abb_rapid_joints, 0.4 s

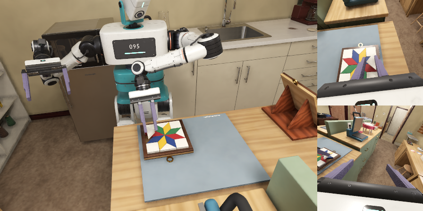R joints -7 57 46 141 -101 75 5, 433 -322 269, 84 31 -44, 40 -91 11, 128. L joints 103 17 -107 119 -121 88 116, 472 54 88, 61 11 -79, 17 -99 -1, 33. Torso joints 354. Base. Camera 1144 90 669, -82 1 -57, 5 100 -6
T_ROB_R: MoveAbsJ [-7.2,56.7,45.6,141.3,-101.2,75.4,4.7], vmax, fine, tool0;
T_ROB_R: g_MoveTo 128.0;
T_ROB_L: MoveAbsJ [102.8,16.7,-107.0,119.4,-121.0,88.2,115.7], vmax, fine, tool0;
T_ROB_L: g_MoveTo 33.5;
Set_torso [354.4];
Set_base [0.0,0.0,0.0];

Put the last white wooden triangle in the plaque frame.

T_ROB_R: MoveAbsJ [-7.2,56.7,45.6,141.3,-101.1,75.4,4.7], vmax, fine, tool0;
T_ROB_L: MoveAbsJ [100.9,15.9,-108.1,118.8,-124.0,85.9,114.6], vmax, fine, tool0;
T_ROB_L: g_MoveTo 28.0;
Set_base [-0.2,0.0,0.0];
